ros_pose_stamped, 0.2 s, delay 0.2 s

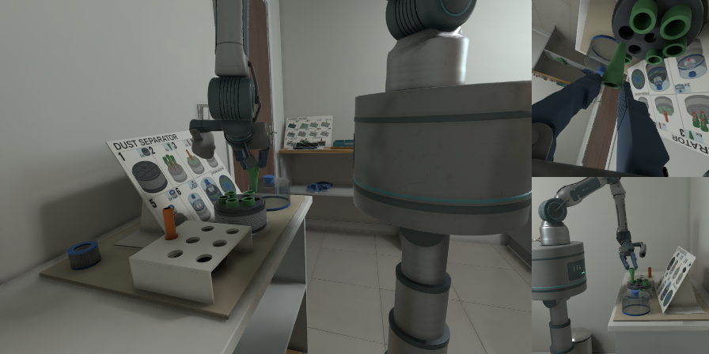R 395 208 1053, 51 -61 -61, 76 65 -1, 31. Base. Camera -93 702 1177, 63 -74 -23, -77 -64 -6
pose: {position: {x: 0.3948, y: 0.2083, z: 1.0530}, orientation: {x: 0.377, y: 0.815, z: -0.188, w: 0.398}}
gripper: {position: 0.0306}
base: {forward: 0.0000, left: 0.0000, turn_left: 0.000}

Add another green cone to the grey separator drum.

pose: {position: {x: 0.3940, y: 0.2078, z: 1.0252}, orientation: {x: 0.377, y: 0.815, z: -0.188, w: 0.398}}
gripper: {position: 0.0248}
